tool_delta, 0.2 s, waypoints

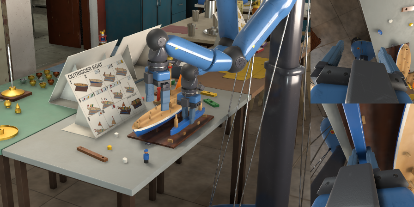R 146 850 2085, 0 100 0, -86 0 51, 23. L 7 612 1665, 0 100 0, -49 0 87, 94. Base. Camera 901, 0 35 94, 100 0 0

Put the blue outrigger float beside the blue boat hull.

R498500506489500500489 L500500500 B500500500
